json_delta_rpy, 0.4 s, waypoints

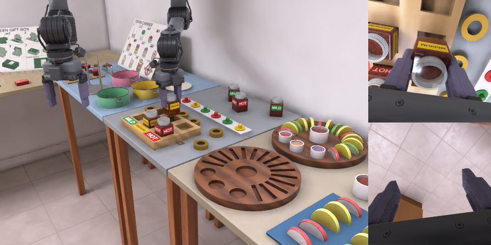R 546 -276 208, 5 0 -100, 49 87 2, 94. L 393 81 97, 0 0 -100, -25 97 0, 50. Base. Camera 1561 -265 573, -86 29 -42, 33 94 -3

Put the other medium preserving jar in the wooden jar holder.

{"right": {"position": {"x": 0.5, "y": -0.6, "z": -0.2}, "rotation": {"roll": 0.0, "pitch": -0.3, "yaw": 0.4}}, "left": {"position": {"x": 0.0, "y": 0.0, "z": -34.0}, "rotation": {"roll": 0.0, "pitch": 0.0, "yaw": -0.1}, "grip": 0.42}, "base": {"forward": -0.2, "left": 0.2, "turn_left": 0.0}}
